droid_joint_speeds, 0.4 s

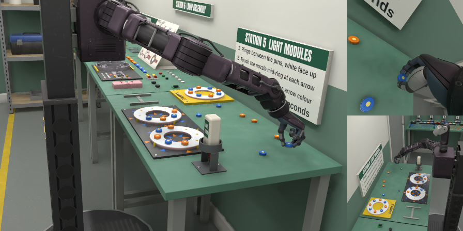R joints 64 65 -88 71 62 -34 39, 551 -443 835, 0 0 -100, 96 -26 0, 17, tips 13 23 104, 20 53 105, 5 53 105, -8 34 48, -18 34 44. Torso joints 674. Base. Camera -170 -1339 1303, 33 88 -34, 94 -34 4

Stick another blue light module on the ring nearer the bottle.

[-0.19, 0.31, 0.04, 1.01, -0.63, -0.13, 0.48, 0.97, -0.004, 0.003, -0.001, 0.000, 0.000, 0.000, 0.000, 0.000, 0.000, -0.002, 0.002, -0.002, -0.001, 0.002, -0.002, 0.000, 0.000, 0.000, 0.000]
